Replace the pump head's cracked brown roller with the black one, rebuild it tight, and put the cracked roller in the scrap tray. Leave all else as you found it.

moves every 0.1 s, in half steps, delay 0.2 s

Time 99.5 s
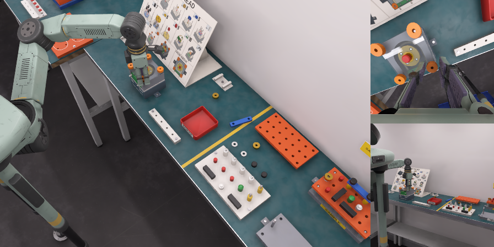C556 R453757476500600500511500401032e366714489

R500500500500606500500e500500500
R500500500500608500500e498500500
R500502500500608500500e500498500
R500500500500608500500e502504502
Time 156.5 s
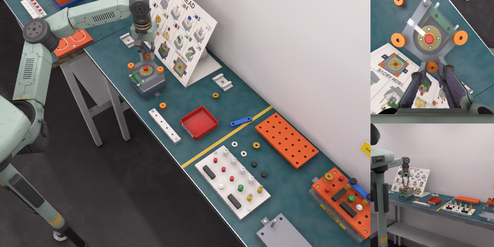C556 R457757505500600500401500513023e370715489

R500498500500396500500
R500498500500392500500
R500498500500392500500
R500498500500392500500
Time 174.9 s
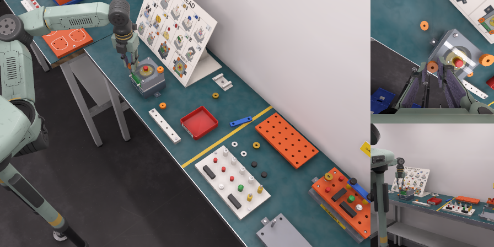C556 R440757493500600500597500478023e351705484

R502500500500394500500
R502500500500392500500e500502500
R502500500500392500500
R502500502500418500500e499490496
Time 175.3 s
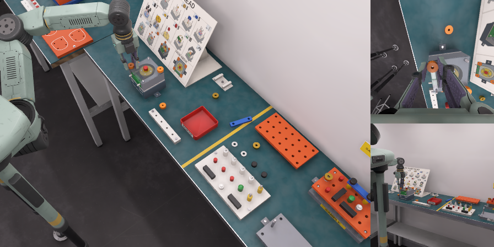C556 R440757493500600500583500556023e351705484

R500500502500460500500
hold
hold
R502500502500500500510
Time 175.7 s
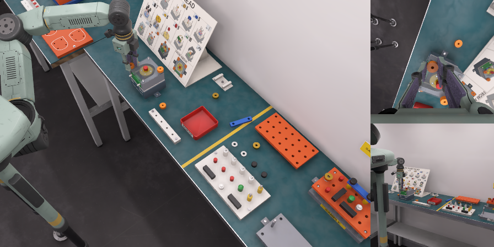C556 R440757493500600500548500588023e351704483

R502500502500500500509
hold
R498500498500502500500
R498500498500510500500
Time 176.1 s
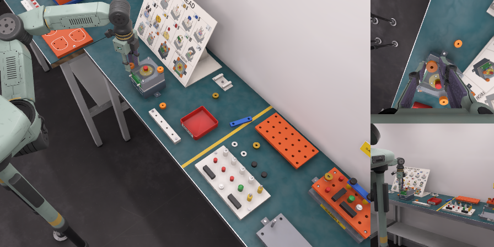C556 R441757493500600500548500588032e351704483

R500500500500546500500
R500500500500586500500
R500500500500604500500
R500500500500606500500
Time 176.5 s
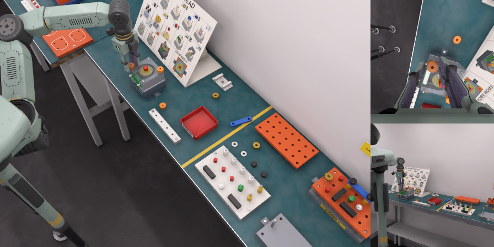C556 R440757493500600500567500574032e351705484

R500500502500606500500
R500500500500608500500
R500500500500608500500e503516506
R500502500500606500500e500506502
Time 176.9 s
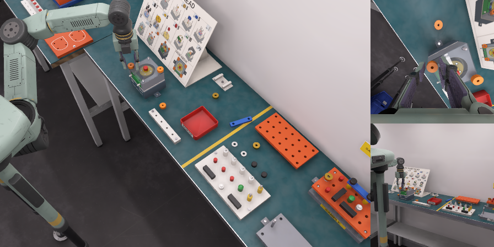C556 R440757493500600500600500501032e352712487

R500500500500608500500
R500500500500604500500e498496498
R500500500500606498500
R500498500500608500500e498502500
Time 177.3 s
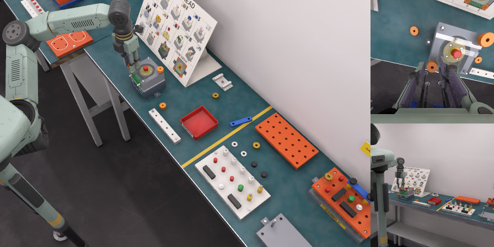C556 R440757493500600500569500428032e353715488

R500500500500606500500e499488496
R500502500500606500500
R500500500500608500500e498502500
R500500500500606500500e498496498
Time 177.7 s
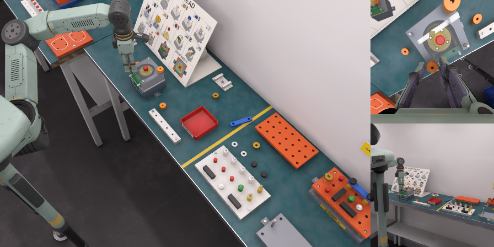C556 R440757493500600500495500400032e352714487

R500500500500606500500
R500500500500608500500e498496498
R500500500500608500500
R500498500500606500500e500504502
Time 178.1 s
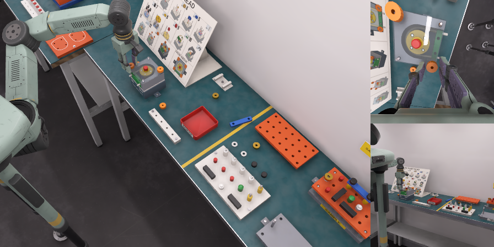C556 R440757493500600500424500435032e352715488

R502500500500608500500e498494498
R500502500500608500500
R500500500500608500500e496498499
R500500502500606500500e497490496
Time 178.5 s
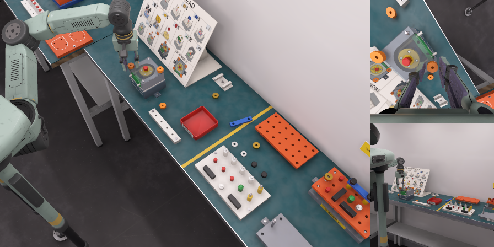C556 R441757493500600500401500511032e352714487

R500500500500606500500
R500500500500600500500
R500500500500560500500
hold
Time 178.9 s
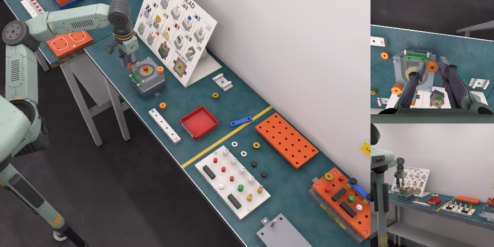C556 R441757493500600500440500580032e352715488

R500500500500504500500
hold
R500500500
R500500500500498500482
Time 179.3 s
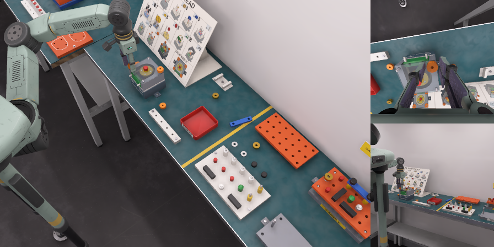C556 R441757493500600500455500589032e353718488

hold
R500500500
hold
hold
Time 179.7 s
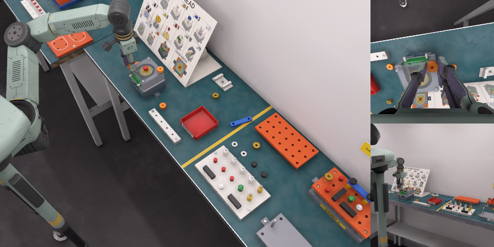C556 R441757493500600500454500589024e353718488

hold
hold
hold
R500500500500492500500
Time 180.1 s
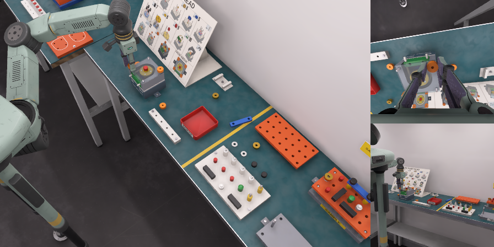C556 R441757493500600500454500589023e353718488

R500500500500454500500
R498500500500414500500
R498500500500396500500
R498500500500394500500
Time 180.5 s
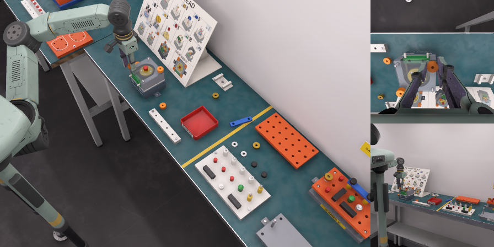C556 R441757493500600500434500575023e353717488

R498500500500392500500e496462486
R498500500500394500500
R498500500498394500500
R500500500498392500500e499490496
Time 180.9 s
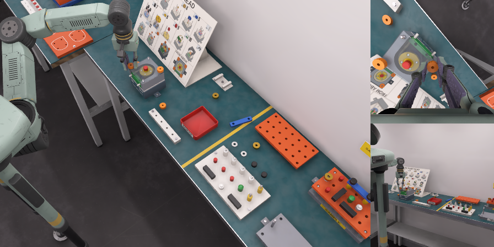C556 R441757493500600500400500505023e351710486

R500500498500394500500
R500500498500392500500e502498500
R500500498498392500500e502504502
R500500498498392500500e503508504
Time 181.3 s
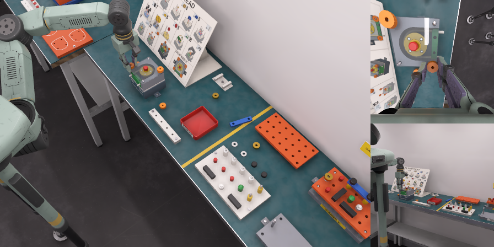C556 R441757493500600500428500431023e351705484

R500500498498392500500e502504502
R500498498498392500500e502498500
R502500498498394500500e502502502
R502500498500392500500
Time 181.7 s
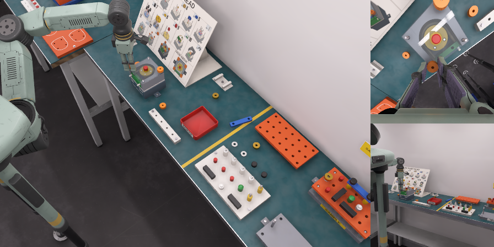C556 R440757493500600500501500400023e351706484

R502500500500392500500e502502502
R502500500498394500500e500506502
R502500500500392500500e501510504
R502500500500392500500
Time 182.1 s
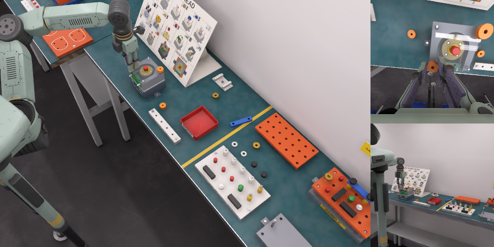C556 R440757493500600500574500433023e351705484

R502500500500394500500e500500500
R502500500500394500500e500506502
R502498500500392500500e500496498
R502500502500394500500e500500500
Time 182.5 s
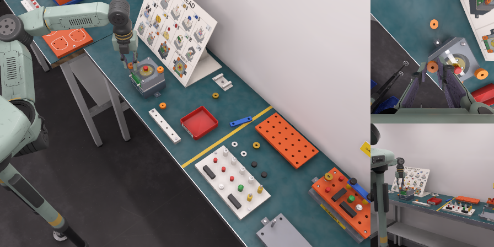C556 R440757493500600500600500508023e351706484

R502500502500394500500
R502500502500402500500e503478491
R500500502500438500500
R500500502500478500500
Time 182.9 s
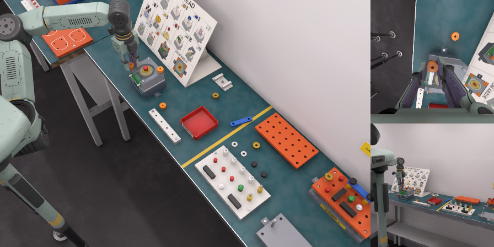C556 R440757493500600500563500577023e351704483

hold
hold
R500500502500500500510
R500500502500500500509
hold
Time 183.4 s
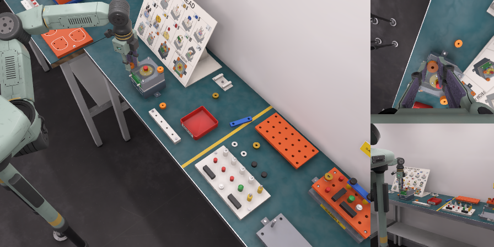C556 R440757493500600500548500588023e351702483

hold
hold
hold
R500500500500526500500
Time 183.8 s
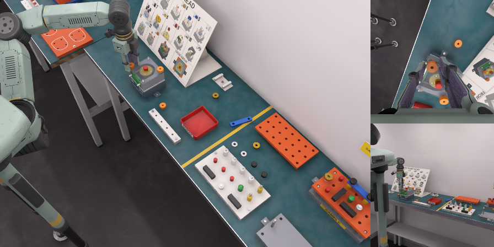C556 R441757493500600500548500588032e351702483

R500500500500568500500
R500500500500596500500
R500500500500604500500
R500500500500606500500
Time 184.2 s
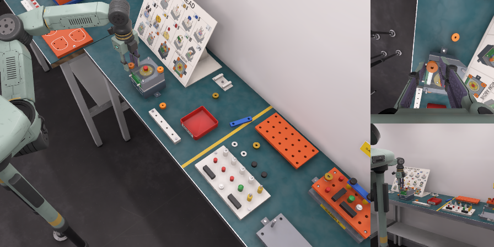C556 R440757493500600500575500566032e351705484

R502500500500610500500e507540515
R500500500502606500500
R500500500502606500500e503516506
R500500500500606500500e500496498
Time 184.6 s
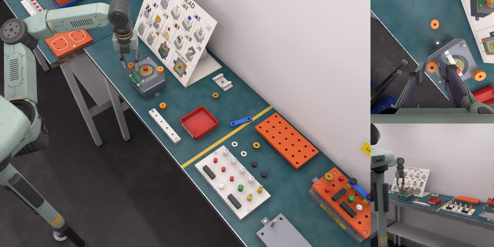C556 R441757493500600500600500491032e352712487

R500500500500606500500
R500500500500606500500e500498500
R500500500500608500500e500496500
R500500500500608500500
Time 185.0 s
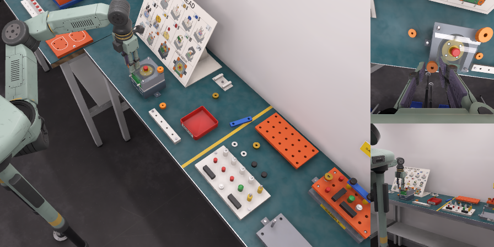C556 R441757493500600500562500422032e352715487

R500500500500606500500e500496498
R500502500500604500500
R500498500500606500500e500502500
R500500500500606500500e500494498
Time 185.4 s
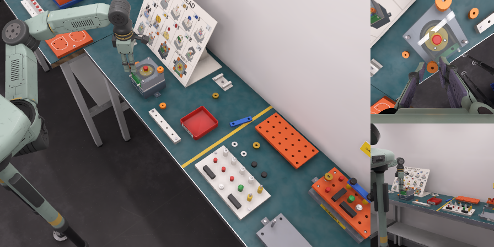C556 R441757493500600500485500401032e352714487

R500500500500606500500
R500500500500604500500e498496498
R500502500500606500500e498494498
R500500500500606500500
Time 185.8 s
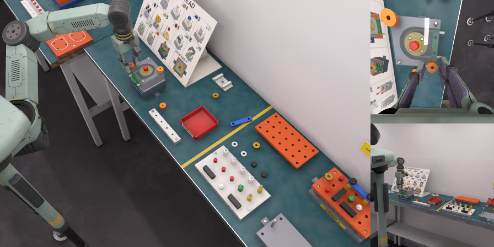C556 R441757493500600500418500443032e353715488

R500500500500606500500e498496498
R500500500500606500500
R500498500500606500500e500500500
R500500500500606500500e498494498
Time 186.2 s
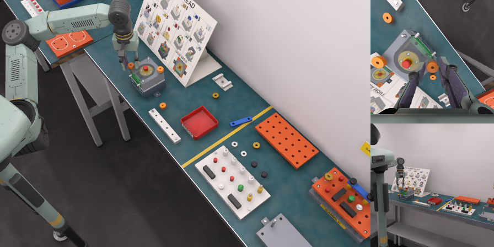C556 R440757493500600500402500521032e352715487

R500500500500608500500
R500500500500582500500
R500502500500540500500
hold
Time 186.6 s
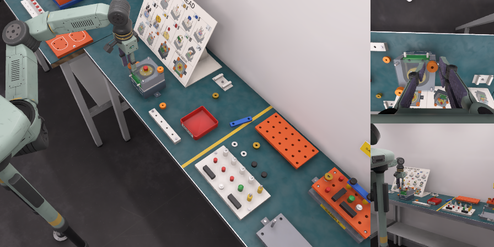C556 R440757493500600500446500584032e352715488

hold
hold
R500500500500500500482
hold
hold
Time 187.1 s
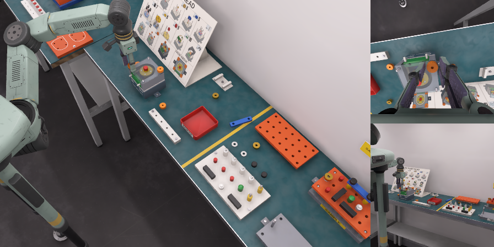C556 R440757493500600500455500589032e353717488

hold
hold
hold
hold
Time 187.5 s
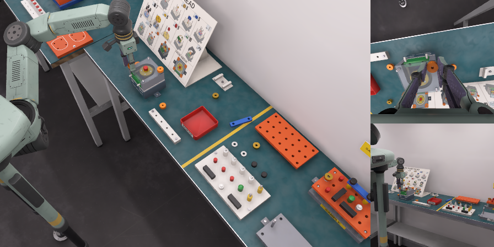C556 R440757493500600500455500589024e353717488

hold
R500500502500476500500
R500500502500432500500e497476492
R500500502500402500500
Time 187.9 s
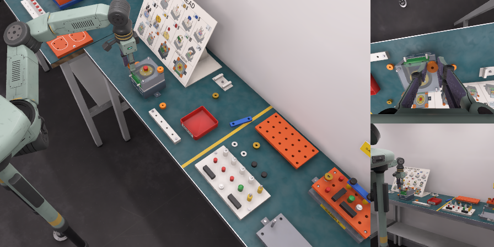C556 R440757493500600500452500588023e353717488

R500500500500392500500
R500500500500392500500
R500500500500394500500
R500500500500392500500
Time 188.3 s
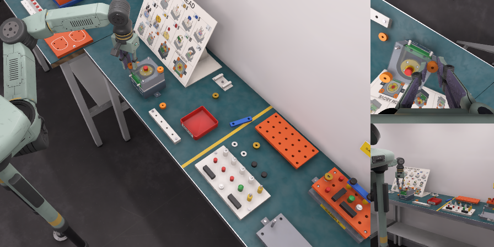C556 R441757493500600500406500535023e352711486

R500500500500394500500e499486494
R500500500500394500500
R500500500500396500500e500500500
R500500500500392500500e500504502
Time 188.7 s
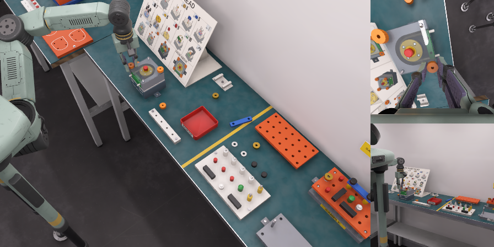C556 R441757493500600500411500455023e351706484

R500500500500394500500e501510504
R500500500500394500500e500504502
R500500500500394500500e500496498
R500500500500392500500e500500500
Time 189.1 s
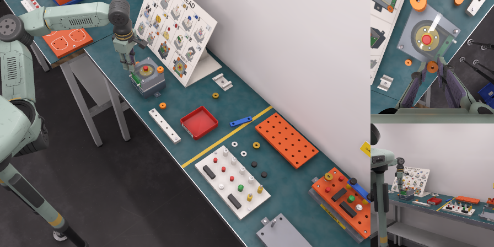C556 R441757493500600500471500404023e351706484

R500500500500392500500
R500500498500394500500e500500500
R500500500500394500500e500504502
R500500500500396500500e501508504
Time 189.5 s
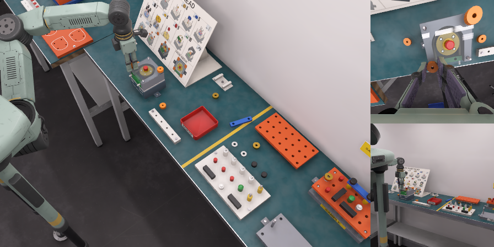C556 R440757493500600500551500414023e351705484

R500500500500392500500
R502500500500392500500e498502500
R502500500500394500500e500506502
R502500500500394500500e500500500
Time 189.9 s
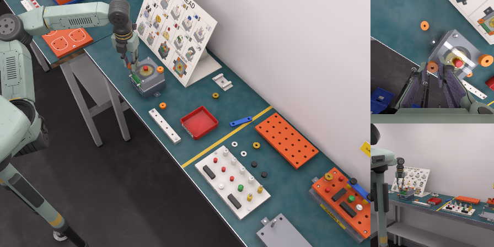C556 R440757493500600500598500478023e351705484

R502500500500394500500e500500500
R502500500500392500500e500494498
R502500500500392500500e500504502
R502500500500418500500
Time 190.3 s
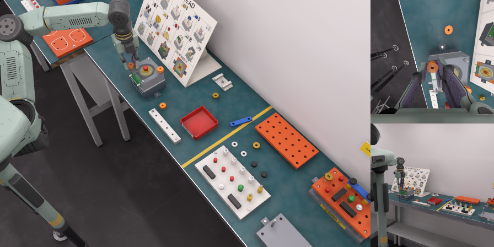C556 R440757493500600500583500555023e351705484

R502500500500460500500
hold
hold
R502500500500500500510
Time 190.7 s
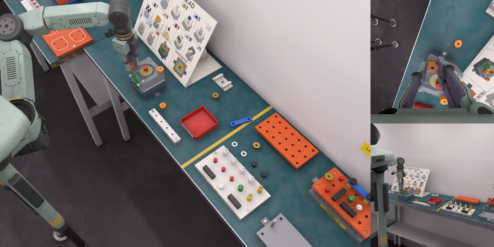C556 R440757493500600500548500588023e351705484

R502500500500500500509
hold
hold
R498500500500508500500
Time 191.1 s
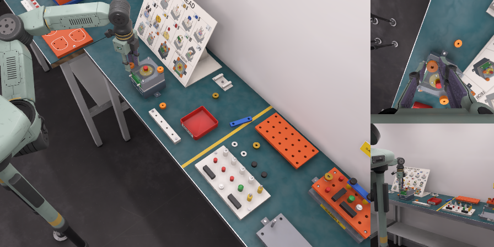C556 R441757493500600500548500588032e351705484

R498500500500546500500
R500500500500586500500e502534514
R500500500500604500500
R500500502500608500500
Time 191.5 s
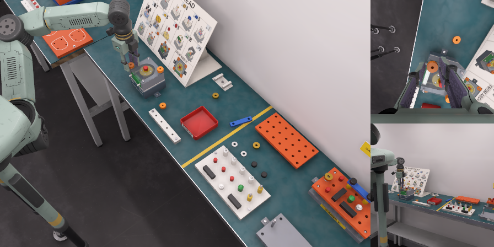C556 R440756493500600500567500574032e351706484

R500500500500606500500
R500500500500608500500
R500500500500606500500e498502500
R500500500500608500500
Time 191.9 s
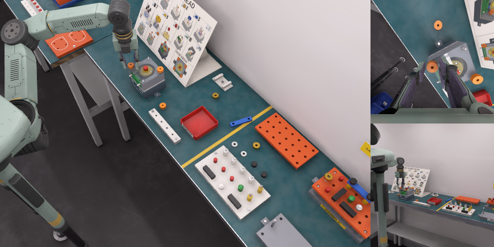C556 R440756493500600500600500502032e352714487

R500500500500606500500e500498500
R500502500500606500500e500494498
R500500500500606500500
R500500500500606500500e498496498
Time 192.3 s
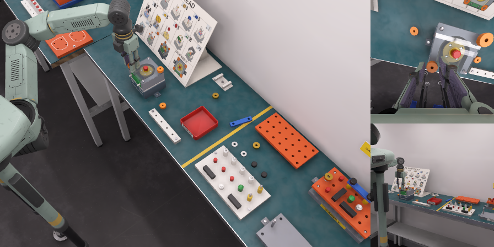C556 R441757493500600500570500428032e352715487

R500500500500606500500
R500500500500606500500e500506502
R500500500500608498500e498496498
R500500500500608500500
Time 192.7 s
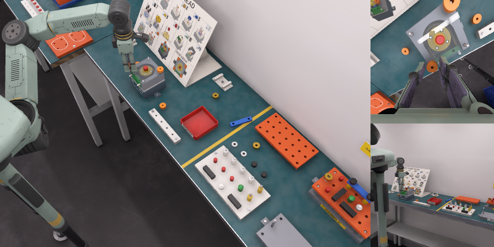C556 R440756493500600500496500400032e352715487

R500500500500606500500e500500500
R502500500500608500500e498494498
R500500500500608500500
R500500500500606500500e498496498
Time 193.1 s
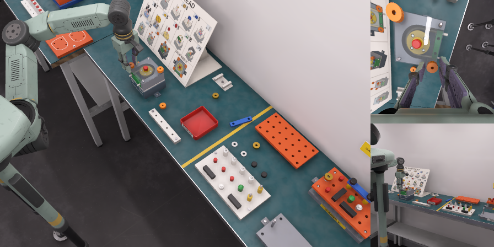C556 R441757493500600500424500435032e352715488

R500502502500606500500
R500498500500606500500e498504500
R500500500500608500500e497490496
R500500500500608500500
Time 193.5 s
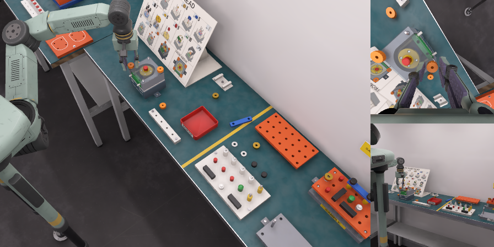C556 R440757493500600500401500510032e353715488

R500498500500608500500e501512504
R500500500500600500500e498496498
R500502500500560500500
hold
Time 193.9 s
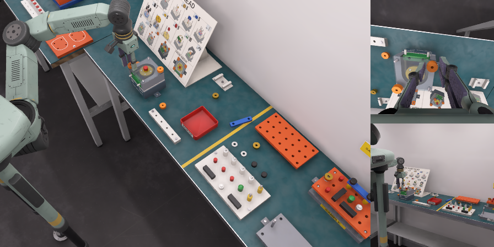C556 R441756493500600500439500579032e353716488

R500500500
hold
R500498500500500500482
R500500500
hold
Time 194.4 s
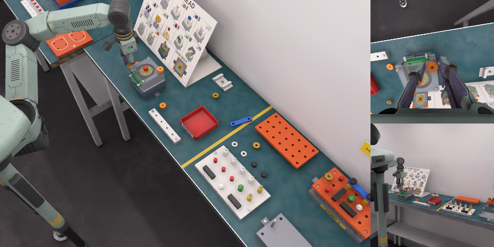C556 R440757493500600500454500589032e352715487

hold
hold
hold
R500500500500492500500
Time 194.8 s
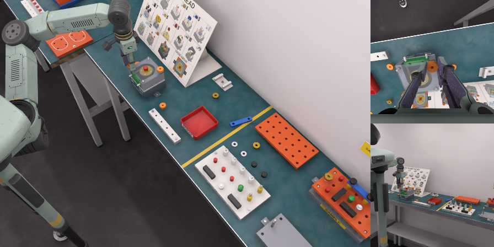C556 R440756493500600500455500589024e352715487

R500500500500454500500
R500500500500414500500e494468489
R500500500500396500500
R500500500500394500500
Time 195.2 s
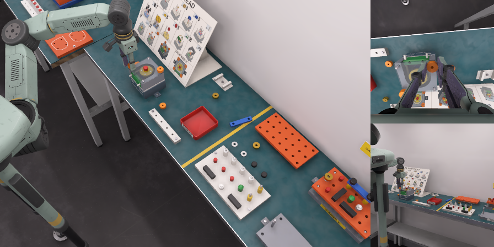C556 R440756493500600500442500581023e352714487

R500500500500392500500
R500500500500392500500e499490496
R500500500500392500500
R500500500500392500500e500498500
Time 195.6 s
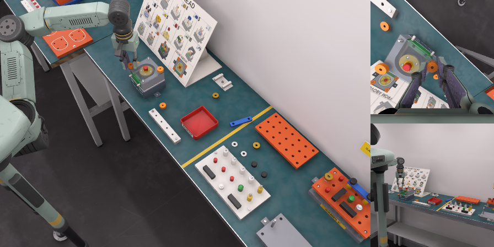C556 R440756493500600500401500515023e351706484

R500500500500392500500e500504502
R500500500500394500500e500506502
R500500500500394500500e500506502
R500500500500392500500
